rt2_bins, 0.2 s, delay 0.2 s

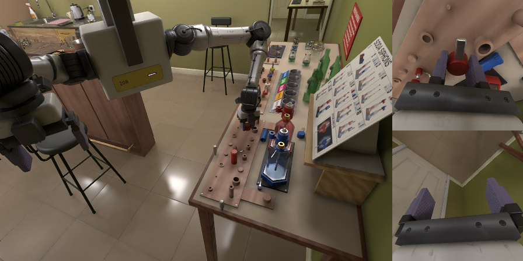R 567 -253 485, 0 0 -100, 0 100 0, 94. L 302 417 60, 0 0 -100, 29 96 0, 34. Base. Camera 957 -108 751, -71 27 -65, 43 89 -10

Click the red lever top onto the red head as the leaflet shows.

0 128 128 128 128 128 128 0 136 132 152 128 128 72 181 128 128 128
